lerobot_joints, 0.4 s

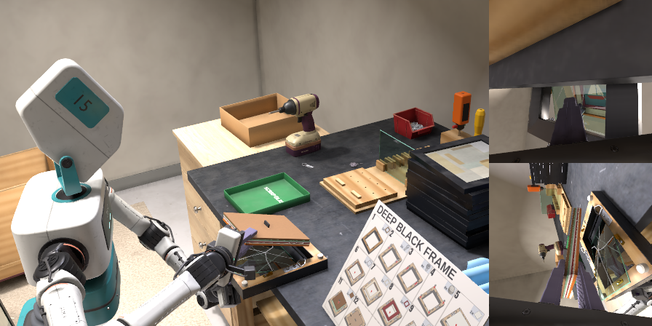R joints 109 80 -103 119 -42 27 -121, 502 -162 1062, 52 81 -28, -35 -10 -93, 21. L joints 36 8 -76 69 48 63 108, 502 -114 943, 45 -51 73, -1 82 58, 0. Torso joints 270. Base. Camera 357 -1359 1872, 11 89 -45, 98 -16 -8
{"right_j1.pos": 109.1, "right_j2.pos": 79.6, "right_j3.pos": -102.9, "right_j4.pos": 118.5, "right_j5.pos": -41.7, "right_j6.pos": 27.0, "right_j7.pos": -120.9, "right_grip.pos": 16, "left_j1.pos": 36.4, "left_j2.pos": 7.6, "left_j3.pos": -76.5, "left_j4.pos": 68.6, "left_j5.pos": 48.3, "left_j6.pos": 63.0, "left_j7.pos": 108.5, "left_grip.pos": 0, "t1.pos": 269.7, "forward.pos": 0.0, "left.pos": 0.0, "turn_left.pos": 0.0}

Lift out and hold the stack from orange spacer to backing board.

{"right_j1.pos": 108.8, "right_j2.pos": 79.8, "right_j3.pos": -102.7, "right_j4.pos": 118.7, "right_j5.pos": -41.1, "right_j6.pos": 26.6, "right_j7.pos": -121.7, "right_grip.pos": 0, "left_j1.pos": 42.3, "left_j2.pos": 8.4, "left_j3.pos": -80.4, "left_j4.pos": 61.6, "left_j5.pos": 39.2, "left_j6.pos": 69.0, "left_j7.pos": 110.0, "left_grip.pos": 0, "t1.pos": 269.8, "forward.pos": 0.0, "left.pos": 0.0, "turn_left.pos": 0.0}
